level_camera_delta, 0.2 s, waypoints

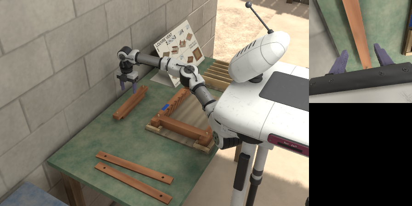R -182 1042 1506, 0 100 0, 87 0 -49, 66. Base. Camera 1171, -2 60 80, 100 4 0

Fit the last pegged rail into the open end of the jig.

R499526498500500500501 B500500500
